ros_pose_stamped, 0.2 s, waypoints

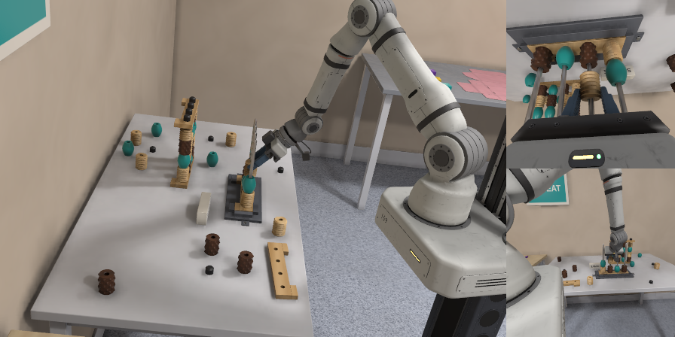R 401 -464 144, 65 -18 -74, 26 97 -1, 37. Base. Camera 876 996 916, -28 -84 -46, -96 25 12
pose: {position: {x: 0.4010, y: -0.4637, z: 0.1440}, orientation: {x: 0.120, y: 0.926, z: -0.050, w: 0.356}}
gripper: {position: 0.0368}
base: {forward: 0.0000, left: 0.0000, turn_left: 0.000}

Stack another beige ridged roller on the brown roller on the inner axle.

pose: {position: {x: 0.4010, y: -0.4637, z: 0.1438}, orientation: {x: 0.121, y: 0.926, z: -0.046, w: 0.355}}
gripper: {position: 0.0568}
